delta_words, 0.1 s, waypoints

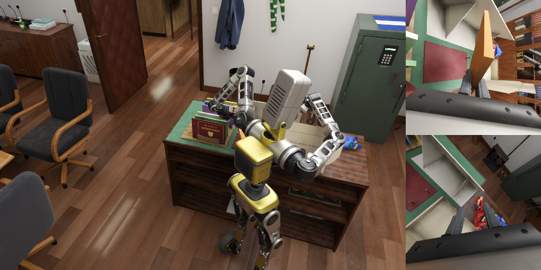R 621 1039 1530, 6 77 64, 73 -47 50, 42. L 206 1121 1563, 79 58 19, 60 -68 -43, 10. Base. Camera 2170, -2 63 78, 100 2 0

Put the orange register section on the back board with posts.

R near 1 L left 1 down 25 near 16 tipnear 3 ccw 9 tipright 8 close 10 B500500500
